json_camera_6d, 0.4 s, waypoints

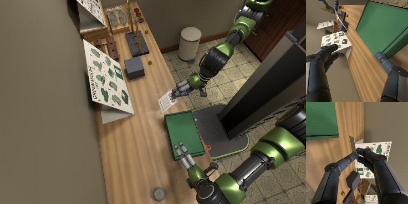R 110 -34 737, -77 50 39, -55 -24 -80, 0, tips 0 -8 145, 12 6 147, -12 6 146. L 125 216 643, -33 -50 80, 41 69 60, 90, tips 0 54 145, 12 -53 147, -12 -53 147. Base. Camera 1619, -4 -47 -88
{"right": {"position": [0.110, -0.034, 0.737], "rotation": [0.309, 0.833, -0.459, -0.552, -0.236, -0.800], "gripper": 0.000, "thumb": [0.000, -0.008, 0.145], "index": [0.012, 0.006, 0.147], "middle": [-0.012, 0.006, 0.146]}, "left": {"position": [0.125, 0.216, 0.643], "rotation": [0.852, -0.524, 0.020, 0.410, 0.690, 0.596], "gripper": 0.090, "thumb": [0.000, 0.054, 0.145], "index": [0.012, -0.053, 0.147], "middle": [-0.012, -0.053, 0.147]}, "base": [0.000, 0.000, 0.000]}

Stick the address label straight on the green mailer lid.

{"right": {"position": [0.154, 0.044, 0.704], "rotation": [0.278, 0.848, -0.451, -0.417, -0.317, -0.852], "gripper": 0.001, "thumb": [0.000, -0.002, 0.143], "index": [0.012, 0.002, 0.146], "middle": [-0.012, 0.003, 0.144]}, "left": {"position": [0.125, 0.216, 0.643], "rotation": [0.852, -0.524, 0.020, 0.410, 0.690, 0.597], "gripper": 0.090, "thumb": [0.000, 0.054, 0.145], "index": [0.012, -0.052, 0.147], "middle": [-0.012, -0.053, 0.147]}, "base": [0.000, 0.000, 0.000]}
